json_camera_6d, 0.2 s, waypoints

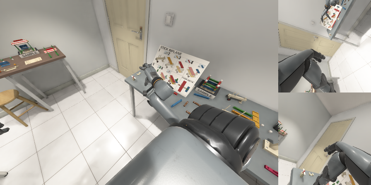R 33 -111 618, -27 -2 96, -20 -98 -8, 96, tips 17 -13 122, 29 106 123, 6 107 125, -18 107 121. L -503 164 289, -38 27 89, -54 71 -45, 96, tips 17 13 122, 29 -106 123, 6 -107 125, -18 -107 121. Base. Camera 610, 0 -66 -75
{"right": {"position": [0.033, -0.111, 0.618], "rotation": [-0.941, 0.215, -0.260, -0.202, -0.976, -0.075], "gripper": 0.096, "thumb": [0.017, -0.013, 0.122], "index": [0.029, 0.106, 0.123], "middle": [0.006, 0.107, 0.125], "ring": [-0.018, 0.107, 0.121]}, "left": {"position": [-0.503, 0.164, 0.289], "rotation": [0.747, 0.653, 0.126, -0.544, 0.709, -0.448], "gripper": 0.096, "thumb": [0.017, 0.013, 0.122], "index": [0.029, -0.106, 0.123], "middle": [0.006, -0.107, 0.125], "ring": [-0.018, -0.107, 0.121]}, "base": [0.000, 0.000, 0.000]}

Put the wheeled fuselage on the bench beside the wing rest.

{"right": {"position": [0.032, -0.111, 0.621], "rotation": [-0.944, 0.212, -0.251, -0.202, -0.977, -0.068], "gripper": 0.096, "thumb": [0.017, -0.013, 0.122], "index": [0.029, 0.106, 0.124], "middle": [0.006, 0.107, 0.125], "ring": [-0.018, 0.107, 0.121]}, "left": {"position": [-0.505, 0.163, 0.291], "rotation": [0.745, 0.654, 0.131, -0.545, 0.710, -0.447], "gripper": 0.096, "thumb": [0.017, 0.013, 0.122], "index": [0.029, -0.106, 0.124], "middle": [0.006, -0.107, 0.125], "ring": [-0.018, -0.107, 0.121]}, "base": [-0.018, 0.000, -0.005]}
